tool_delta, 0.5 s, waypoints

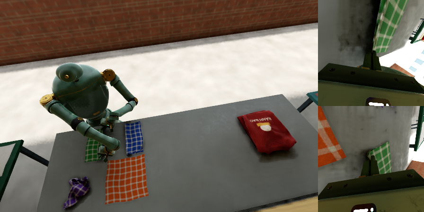R -487 1131 427, -66 74 -12, -73 -67 -10, 2. L -526 1132 665, -65 75 -9, -74 -66 -11, 2. Base. Camera 1955, -3 78 62, 100 4 0

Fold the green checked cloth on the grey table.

R500499500500500500498 L500500500500500500498 B500500500
